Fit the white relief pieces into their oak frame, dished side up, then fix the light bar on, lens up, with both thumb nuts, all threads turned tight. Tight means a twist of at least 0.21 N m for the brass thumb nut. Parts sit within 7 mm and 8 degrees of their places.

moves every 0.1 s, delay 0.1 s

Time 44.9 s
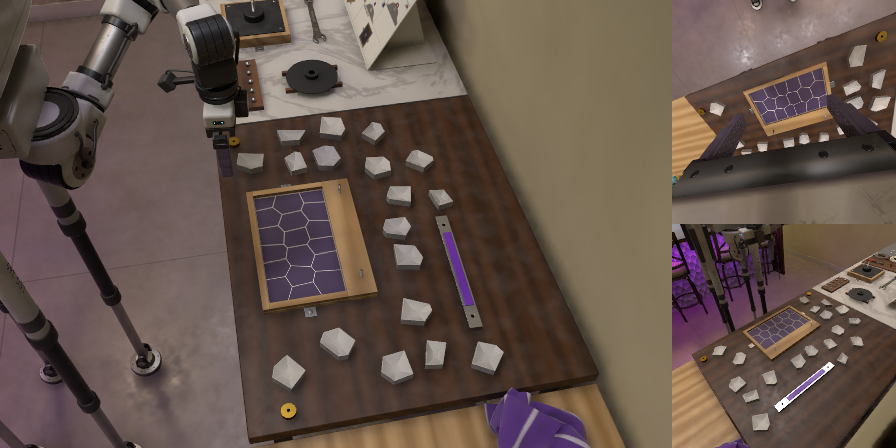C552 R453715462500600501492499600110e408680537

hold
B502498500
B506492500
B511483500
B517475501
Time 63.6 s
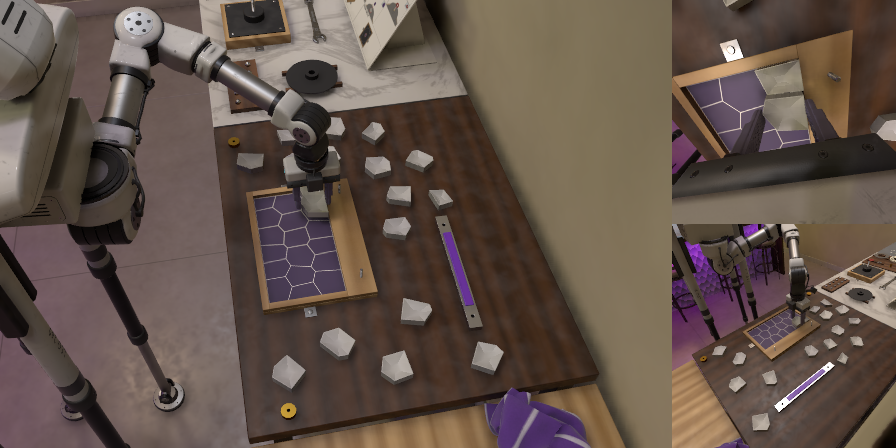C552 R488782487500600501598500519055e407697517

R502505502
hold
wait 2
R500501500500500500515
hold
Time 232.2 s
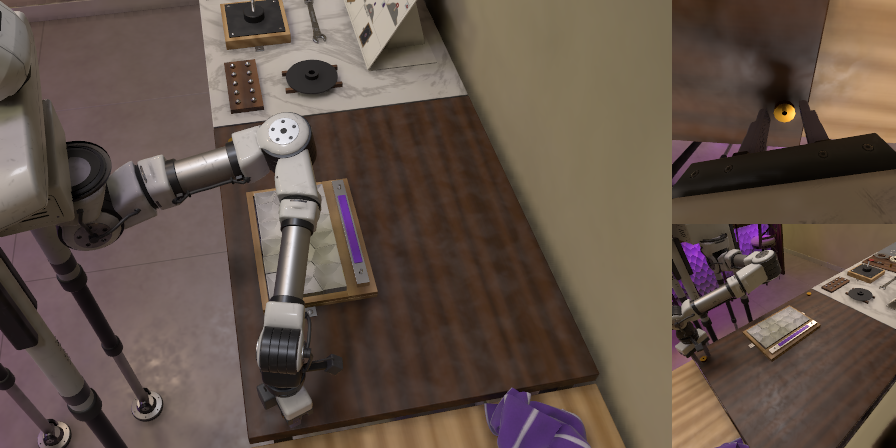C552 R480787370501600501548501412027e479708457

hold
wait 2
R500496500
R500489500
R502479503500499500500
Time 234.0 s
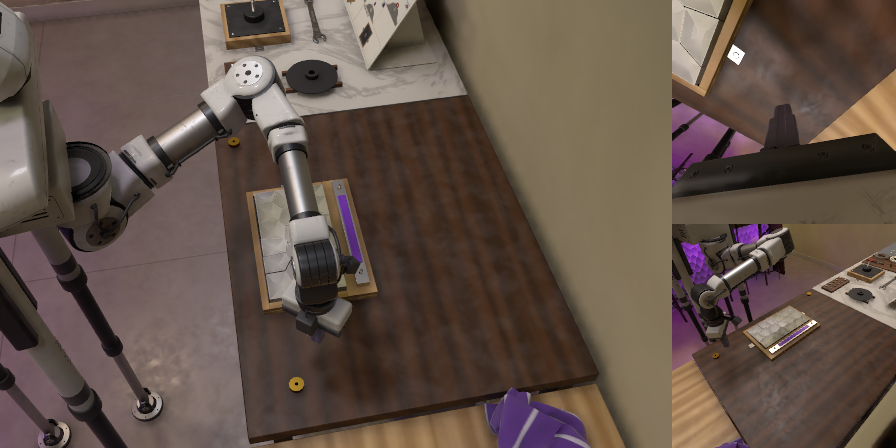C552 R493769398500600501588500453000e464697482

R496501495500503500540
R490505487500508500540
R482511478500513500540
R477517471500517500528
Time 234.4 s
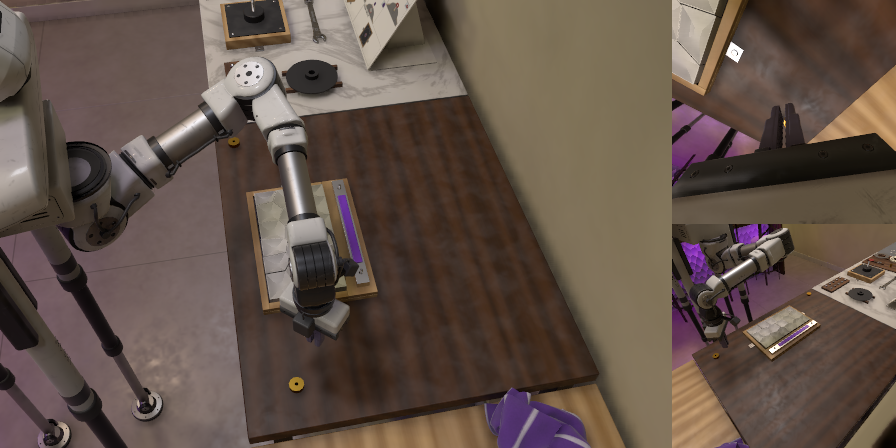C552 R490771395500600501584500446021e467698479

R476519470500518500500
R481518477500514501500
R488515487500508501500
R495509494499504500500
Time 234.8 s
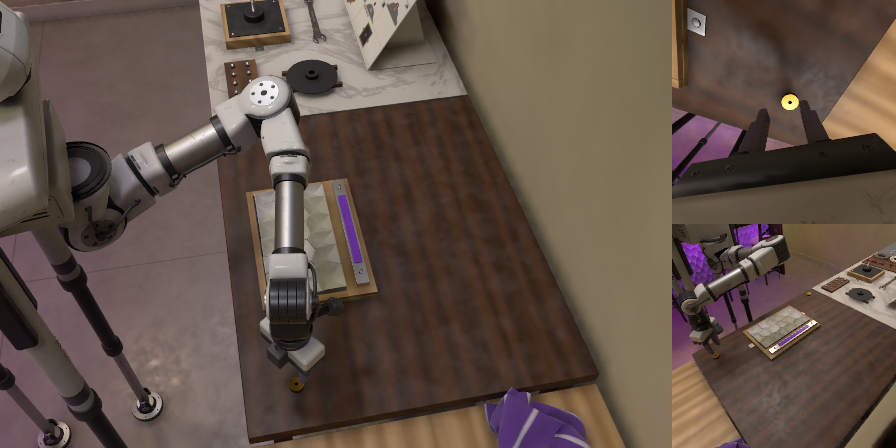C552 R482778384500600502571501429041e472701471

R498505498
R500502500
hold
hold
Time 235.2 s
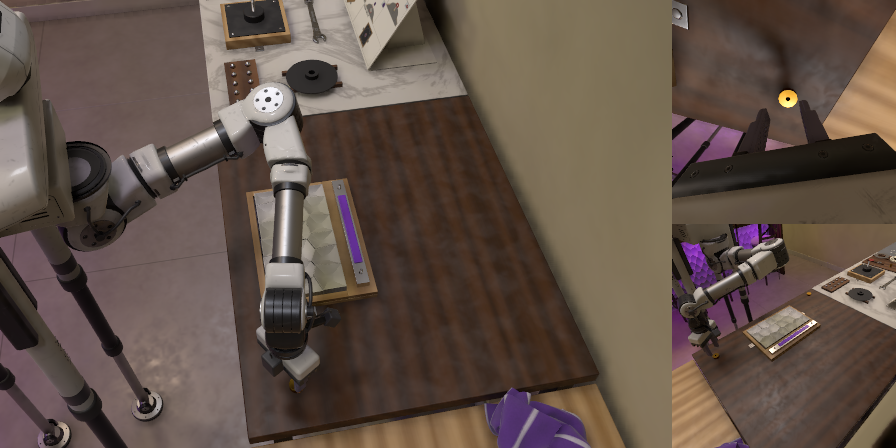C552 R481780383500600501569500427041e473702470

R505501499500501500500
R509503499
R507507499500501500500
R503511500
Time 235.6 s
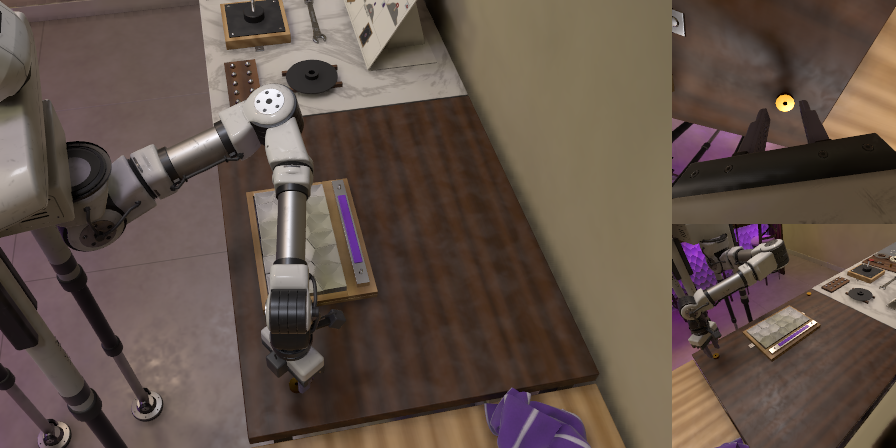C552 R483781383500600501568501427041e473703470

R500513500
R500512500
R500509499
R500506500
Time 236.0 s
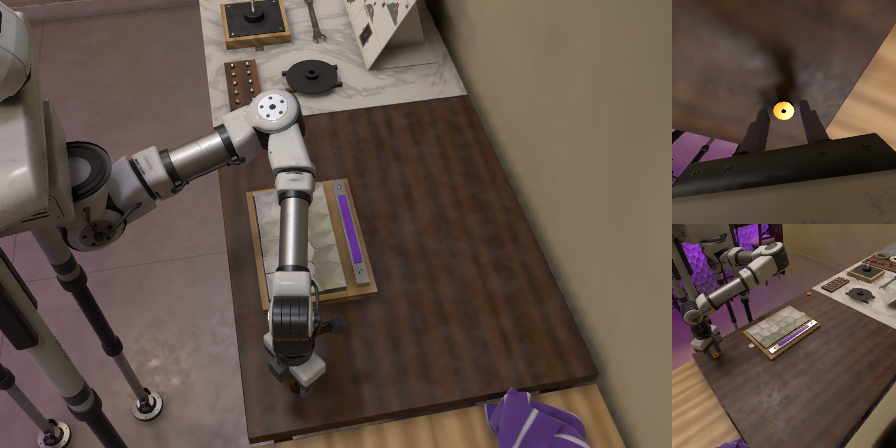C552 R484786383500600501568500427041e474705469

R500503500
hold
hold
R500500500500500500460
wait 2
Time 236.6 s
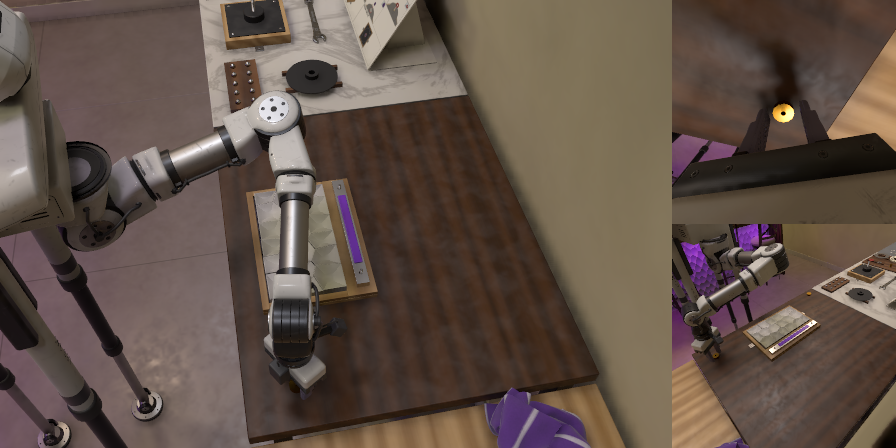C552 R483787383500600501568500427041e474706469

hold
hold
hold
R500499500
R500493500
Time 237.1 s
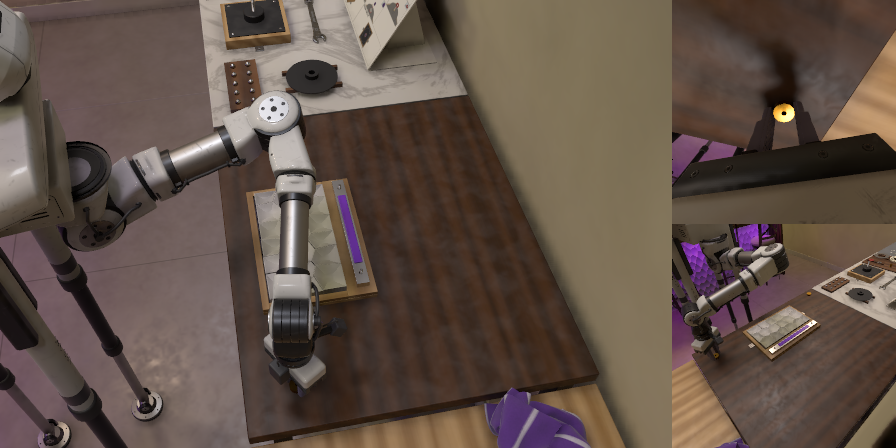C552 R483787383500600501568500427027e474706469

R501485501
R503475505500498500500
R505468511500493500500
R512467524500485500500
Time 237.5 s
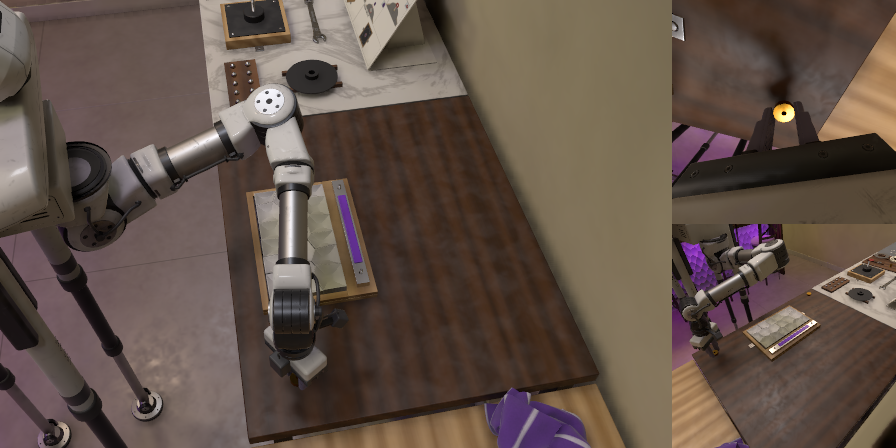C552 R485778385501600501571500429027e472701472

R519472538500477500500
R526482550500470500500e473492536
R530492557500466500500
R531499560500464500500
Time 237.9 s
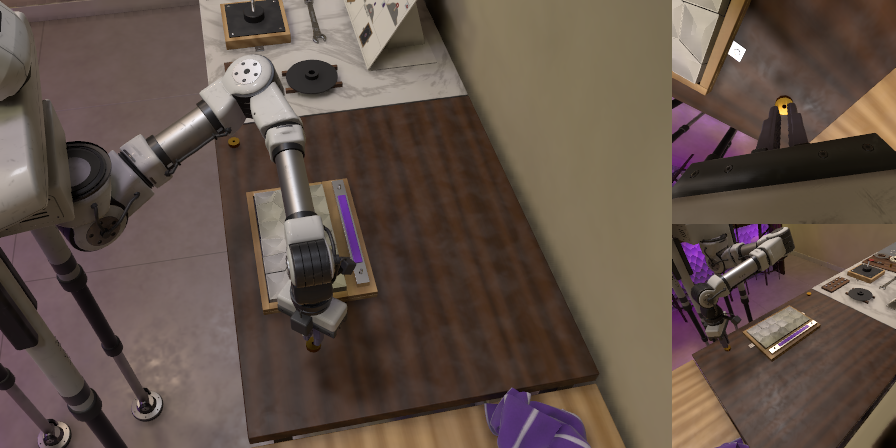C552 R494769404500600500593500462000e461697486

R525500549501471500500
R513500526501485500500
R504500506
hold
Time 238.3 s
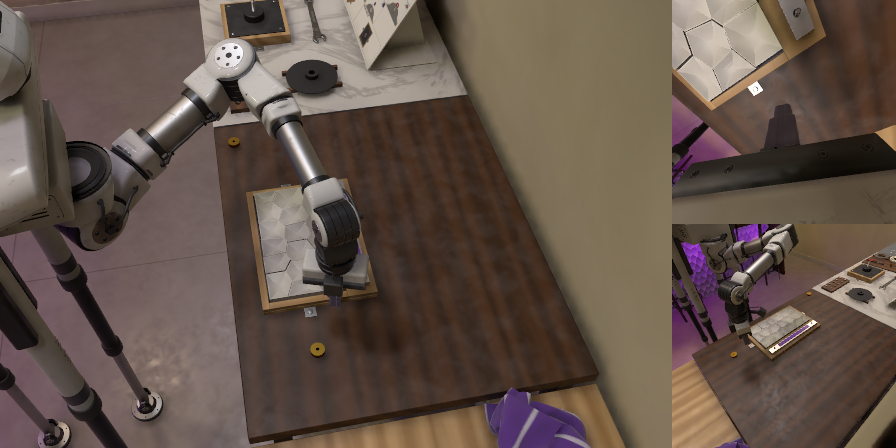C552 R501769417500600501599500488000e455696493

R500500500500500500540
R498500499500502500540
R497501495500505500540
R491505486500515500540
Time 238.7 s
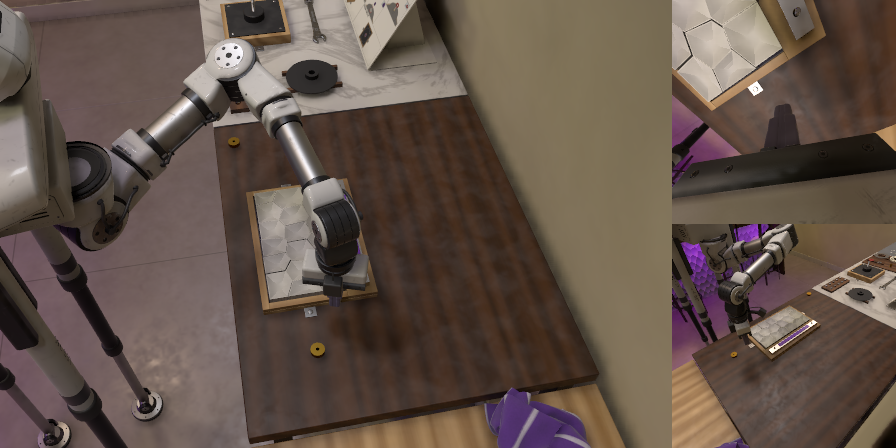C552 R500769416500600501599500485011e455696492

R485511476500525500531
R481516470500532500500
R480519468500534500500
R484518475500527500500
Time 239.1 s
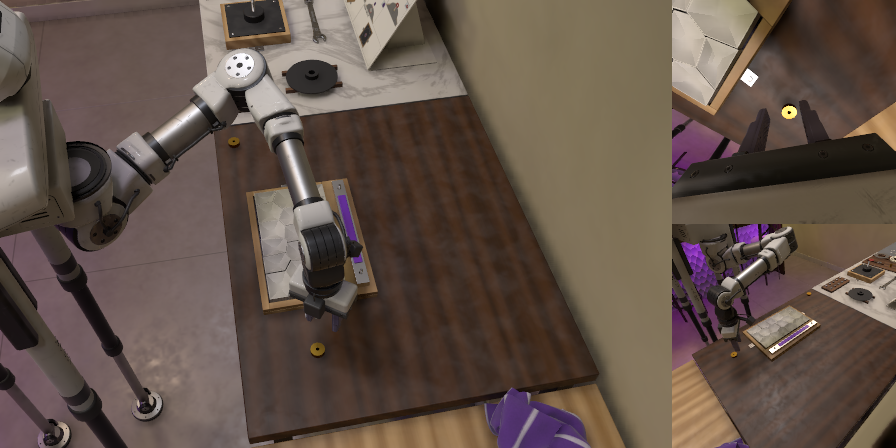C552 R493775405500600501585500447042e461699487

R490515485500516500500
R495509493500507500500
R498505498
hold
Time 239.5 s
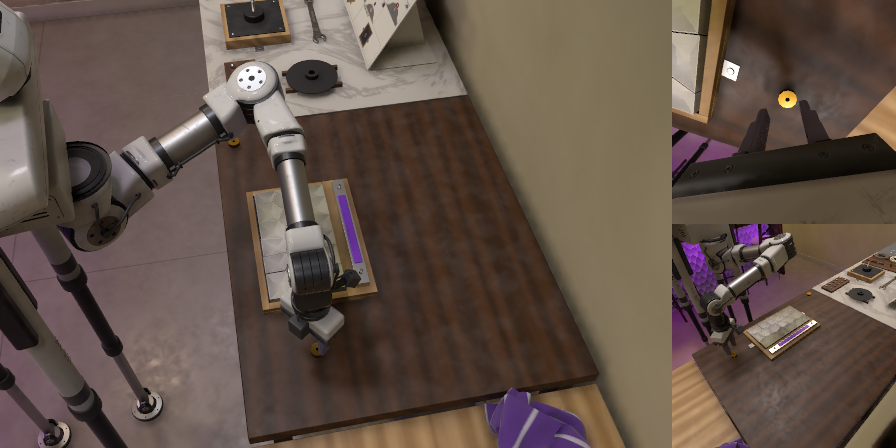C552 R490780401500600501575501434042e464702484

hold
hold
R504502500
R507504500500499500500
R506508500
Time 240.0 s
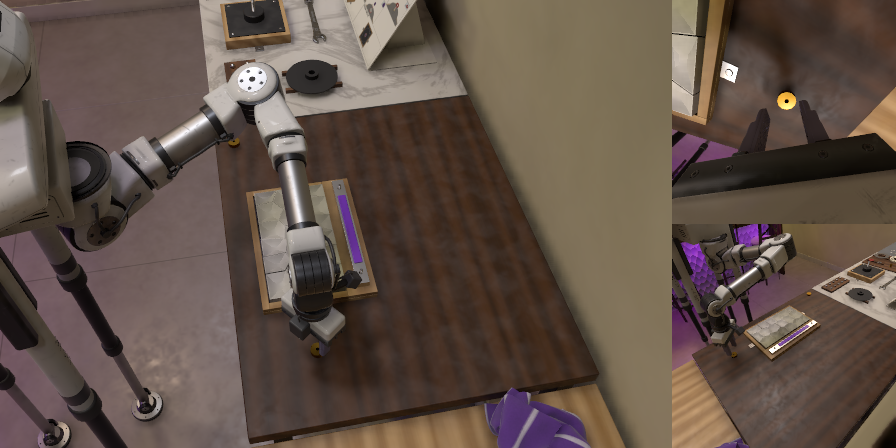C552 R492781401500600501576500435042e465703484

R503511500
R500513500
R500513500
R500511500
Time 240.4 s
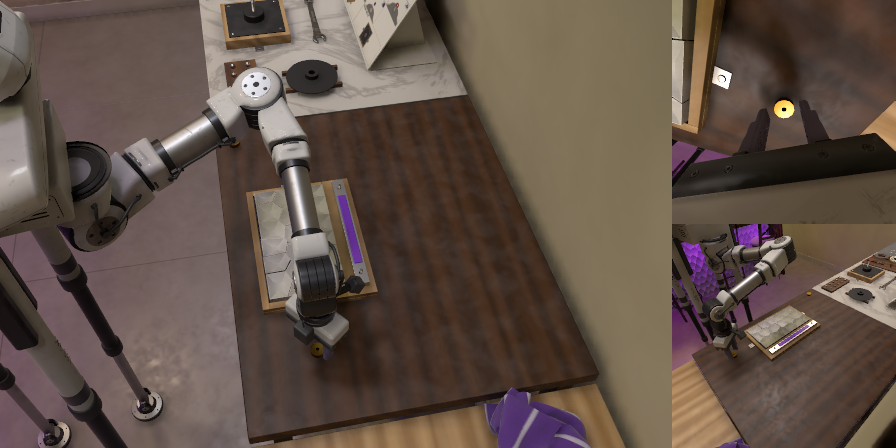C552 R493786401500600501576501435042e466705483

R500508500
hold
R500501500
hold
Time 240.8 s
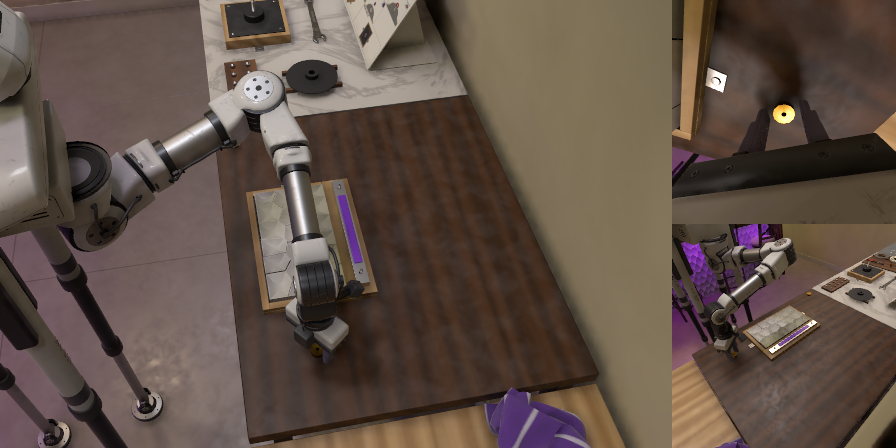C552 R493788401500600501576500435042e466706483

hold
R500500500500500500460
hold
hold
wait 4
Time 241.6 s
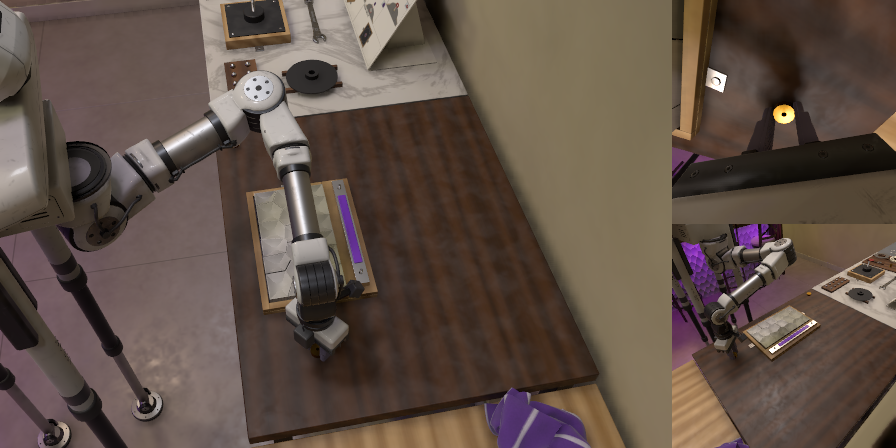C552 R493788401500600501576500435026e466706483

hold
R500498500
R500494500
R500490501
R500487501
R500487500
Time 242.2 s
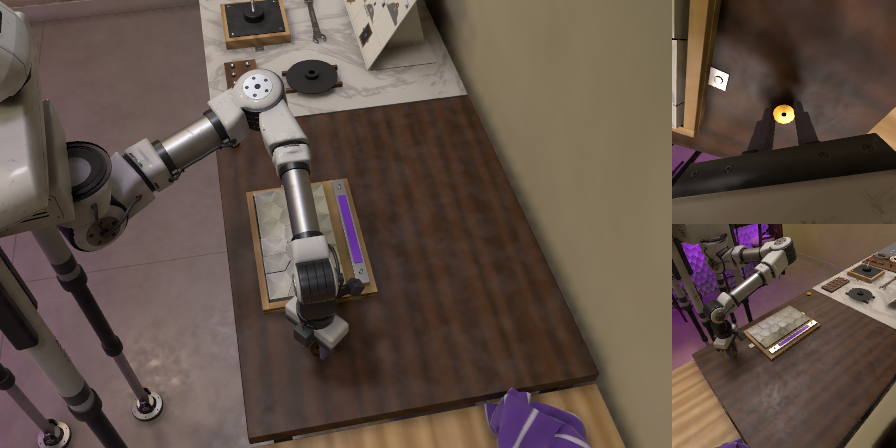C552 R493785401501600501576500435026e465704484

R500490500
R501493500
hold
hold
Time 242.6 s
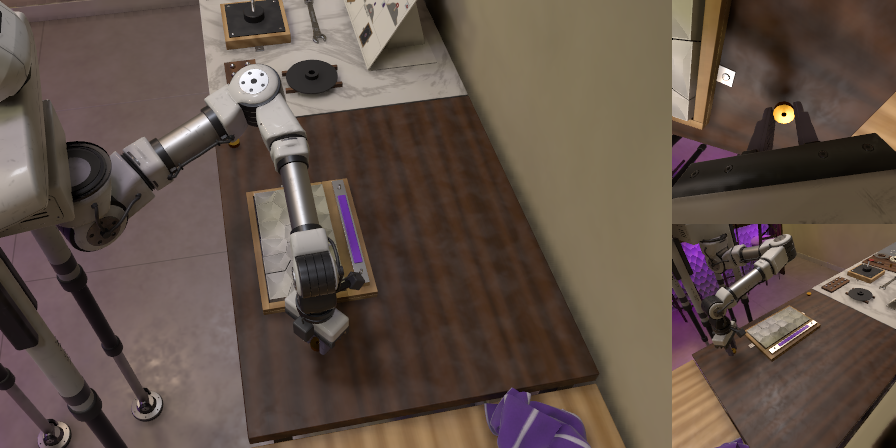C552 R493781401501600501576500435026e465703484

hold
R500494500
R501487502500498500500
R505479510500492500500
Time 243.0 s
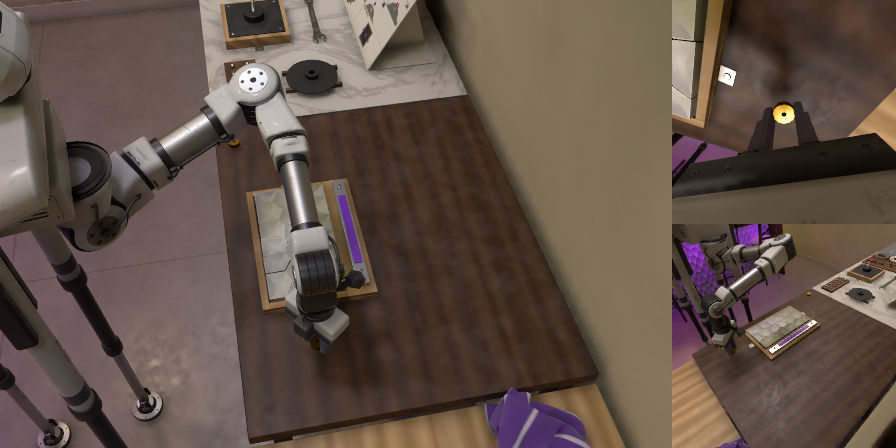C552 R493779401501600501577500436026e464701484

R510475520500484500500
R519479536500472500500e479490521
R526487549500462500500
R531495559500454500500
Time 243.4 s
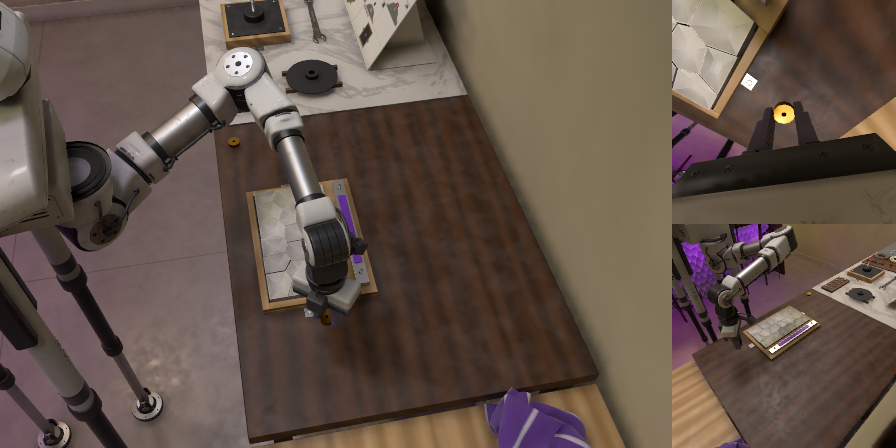C552 R500771415500600501595500468026e456697492

R531501561500452500500
R528506555501457500500
R523509545501465500500
R515510529501477500500
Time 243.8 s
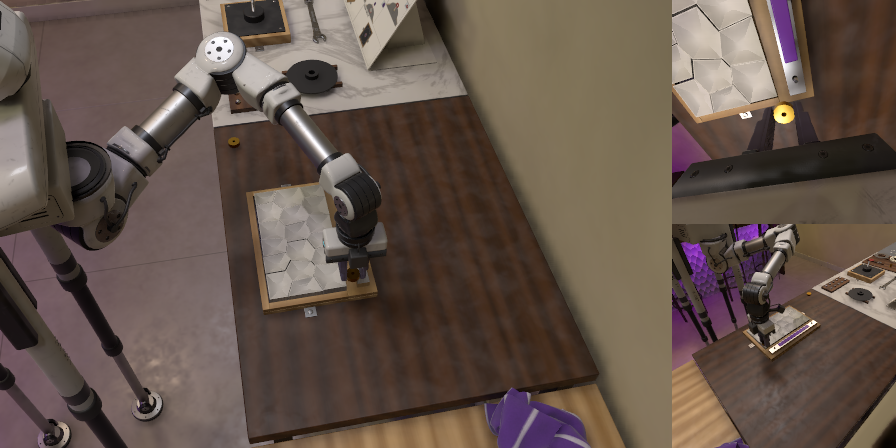C552 R511772437500600501596500528026e448696499

R508508515500488499500
R503505505500496499500
R501503501
R500501500
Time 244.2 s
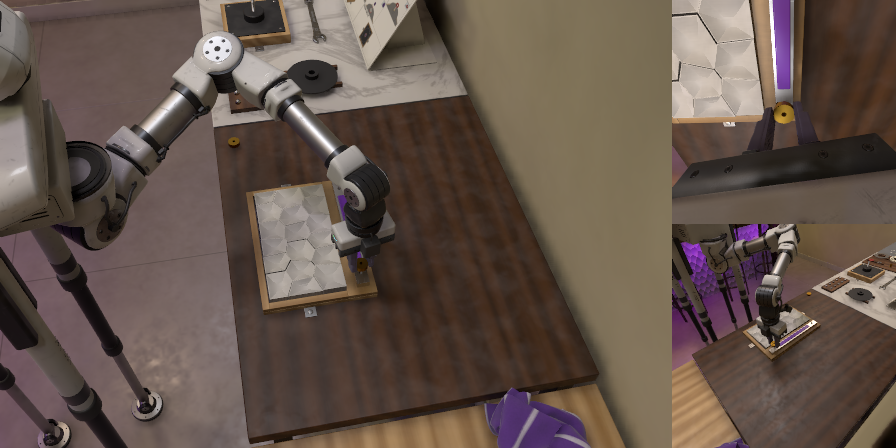C552 R513775442500600501592499538026e447697500

hold
hold
R501500499
R502501498
R501503499
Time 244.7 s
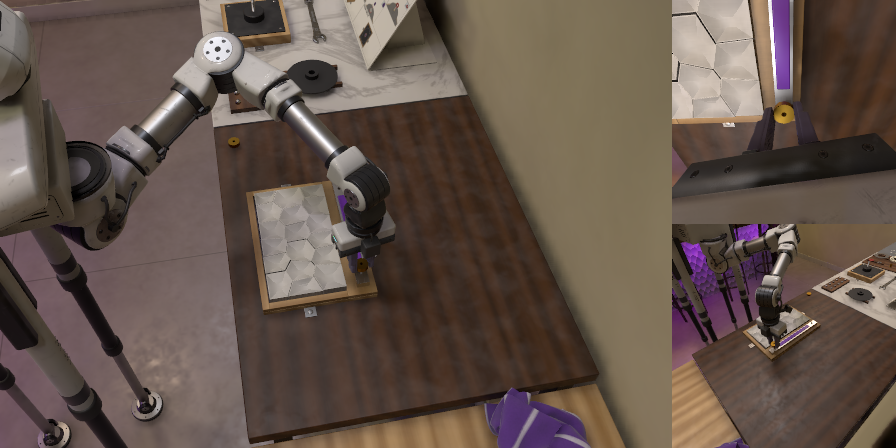C552 R514775441500600501593499538026e448697499

R500504500
R500505500
R500505499
hold
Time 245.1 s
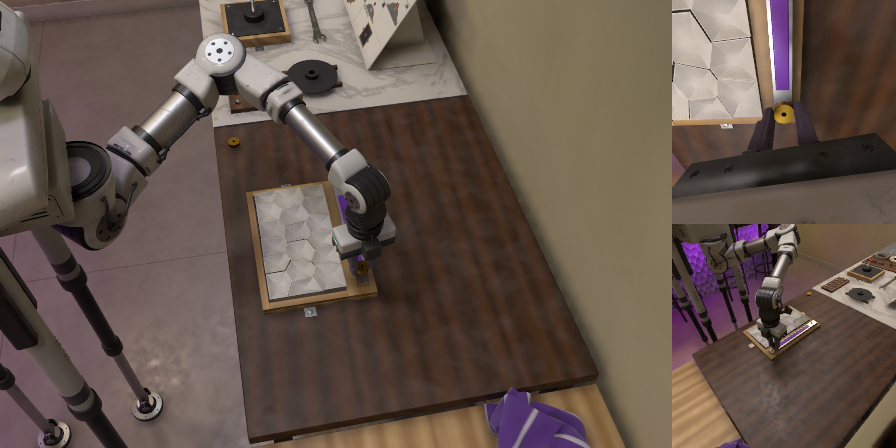C552 R514777441500600501592499538026e448698499

hold
R500500500
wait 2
R500502500
R500503500
R500504500
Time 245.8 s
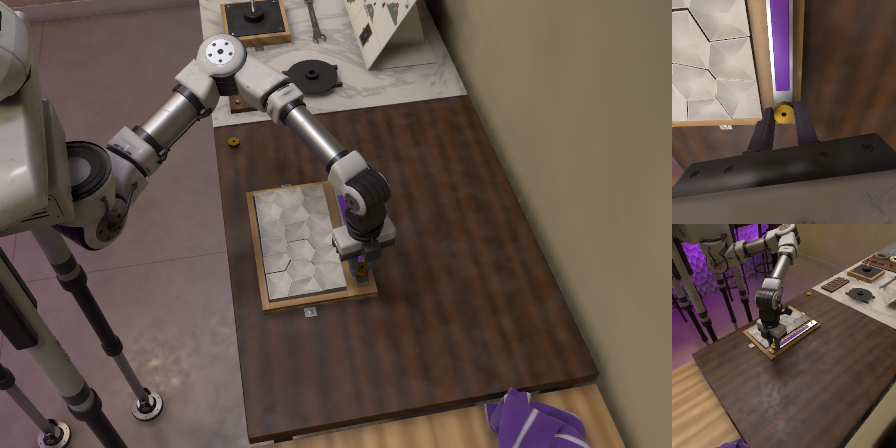C552 R514778441500600501593499538026e448698499

R500503500500504500500
R500503500500524500500
R500503500500546499500
R500503500500559499500e499515505
